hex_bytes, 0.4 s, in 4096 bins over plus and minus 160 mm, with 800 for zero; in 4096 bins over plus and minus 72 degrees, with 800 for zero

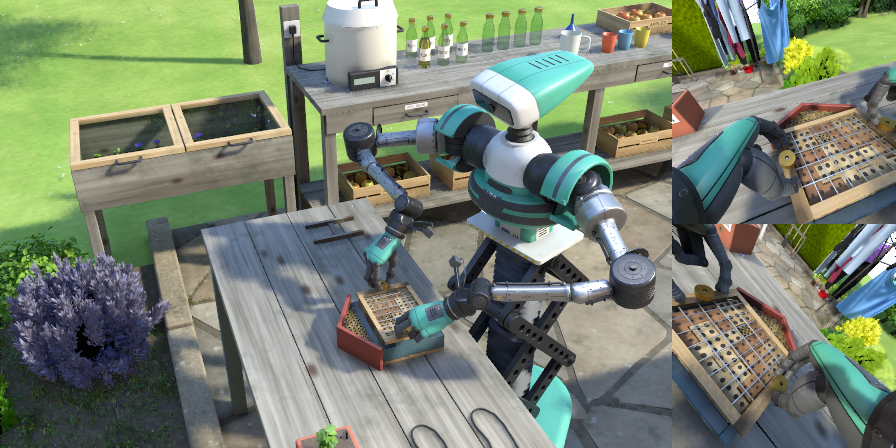R 85 1163 1603, 0 100 0, -80 -1 -60, 20, tips 15 29 124, 24 64 126, 6 64 125, -10 42 56, -22 42 51. L 150 1166 1410, -23 86 45, 95 9 31, 51, tips 16 -14 125, 24 -80 126, 7 -80 125, -10 -40 66, -21 -39 59. Base. Camera 1263, -2 52 86, 100 4 0

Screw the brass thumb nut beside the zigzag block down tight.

7FC7F27F37FB807BC3F14800800800800800800800800800800800800800800800800800800800800800702800800800800800800800800800800800800800800800800800800
